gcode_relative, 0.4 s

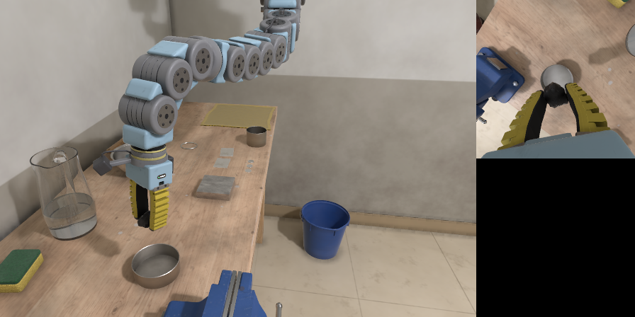R 848 41 142, 14 -3 -99, -22 -98 0, 36. Base. Camera 1219 456 551, -77 -44 -46, -49 87 0

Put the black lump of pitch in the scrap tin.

G91 G1 X0.2 Y0.0 Z-30.5 A0.0 B0.0 C0.0 S30.4
